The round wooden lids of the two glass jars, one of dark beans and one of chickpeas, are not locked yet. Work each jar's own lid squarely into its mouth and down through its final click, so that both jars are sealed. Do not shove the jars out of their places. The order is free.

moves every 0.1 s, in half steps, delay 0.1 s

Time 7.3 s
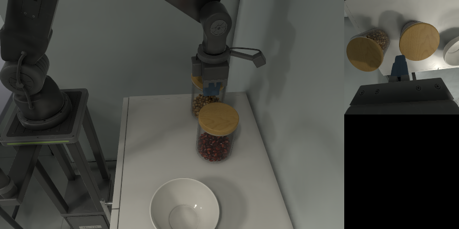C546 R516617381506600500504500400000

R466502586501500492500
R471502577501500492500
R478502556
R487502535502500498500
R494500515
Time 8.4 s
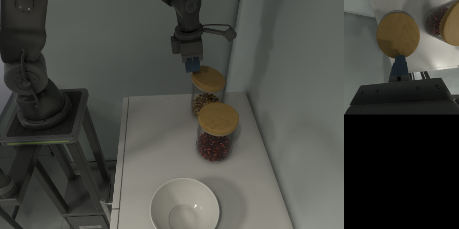C546 R508618401512599501504500400000

R500524502
R500522502
R498518500
R498522500
hold
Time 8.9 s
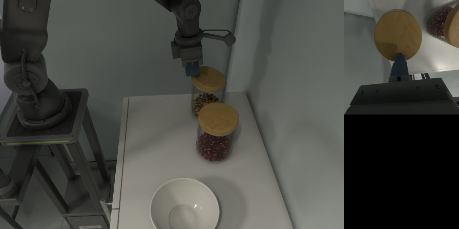C546 R508623401512599501504500400000

hold
R506508501
R510508501
R510508499
hold
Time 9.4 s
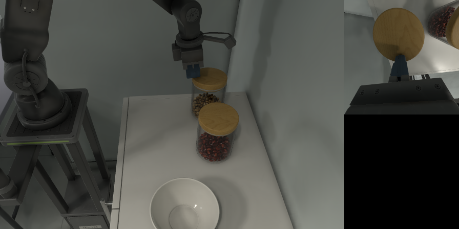C546 R510624401512599501504500400000

hold
hold
R512498500499500504500
R528498500499500510500
R542498500500500512500
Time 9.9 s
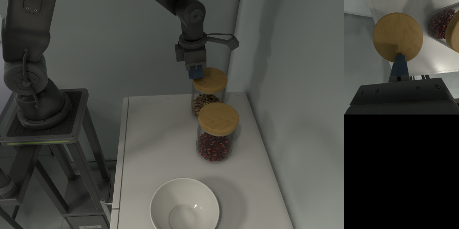C546 R513624401509600500504500400000

R546500500500500514500
R540502501498500512500
R530506502499500508500
R516510502
R504514501
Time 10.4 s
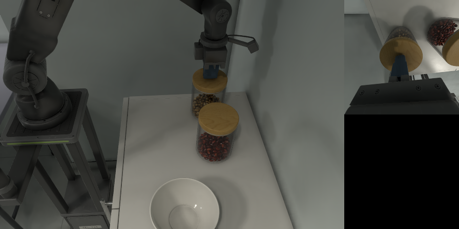C546 R521625402500600500504500400000

R500516500
R500520500
R500524500
R498528500
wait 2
R498506500
R498482500500500500540
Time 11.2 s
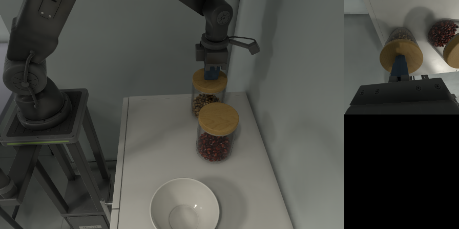C546 R521626402500600500504500400000

R488448496500500500540
R478420495500500500540
R453422489500500500540
R433438487500500500540
R425454486500500500540
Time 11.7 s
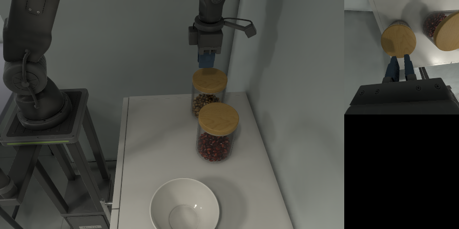C546 R512610399500600500504500400024

R431464487500500500540
R447474489500500500540
R467484491500500500540
R484494496500500502540
R496498499500500502534
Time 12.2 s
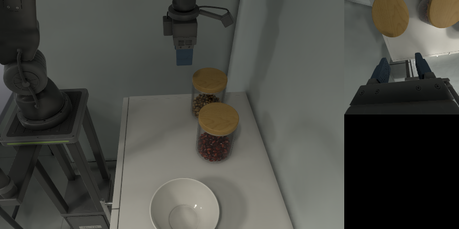C546 R501604397500600500504500400069

hold
hold
hold
hold
hold
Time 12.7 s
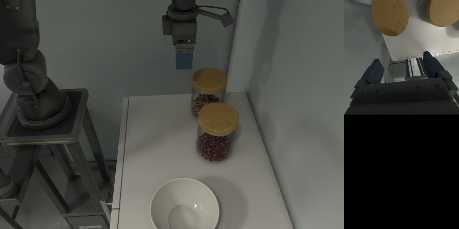C546 R501604397500600500504500400094

hold
hold
hold
hold
hold
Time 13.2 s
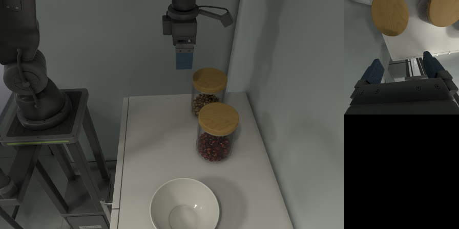C546 R501604397500600500504500400094

hold
hold
hold
hold
hold
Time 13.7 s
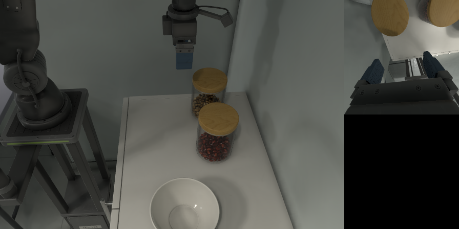C546 R501604397500600500504500400094

done
